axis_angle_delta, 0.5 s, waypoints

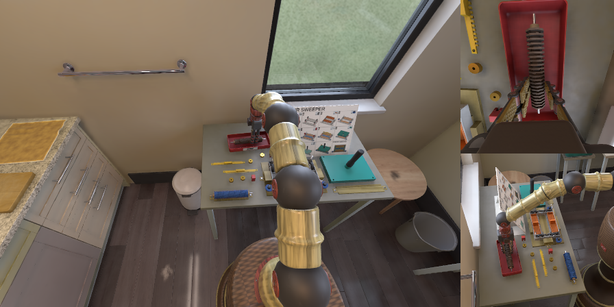R 787 -185 43, 0 0 -100, 99 -13 0, 34. Base. Camera 54 169 951, 58 -16 -80, -27 -96 0

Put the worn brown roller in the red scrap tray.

position: 0.0 0.0 -0.2; rotation: 0.88 -0.45 -0.14 0.1; gripper: 2.5
